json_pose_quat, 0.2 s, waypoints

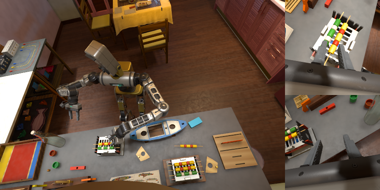R 421 -270 285, 68 -5 -73, -8 -100 0, 50. L 543 38 208, 33 -63 -71, -89 -45 -1, 26. Base. Camera 725 452 1226, -49 -20 -85, -15 98 -15
{"right": {"position": [0.421, -0.270, 0.285], "rotation": [0.014, 0.929, -0.039, 0.369], "gripper": 0.050}, "left": {"position": [0.543, 0.038, 0.208], "rotation": [0.196, 0.786, -0.485, 0.329], "gripper": 0.026}, "base": [0.000, 0.000, 0.000]}

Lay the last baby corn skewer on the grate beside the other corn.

{"left": {"position": [0.541, 0.072, 0.208], "rotation": [0.169, 0.822, -0.422, 0.343]}}
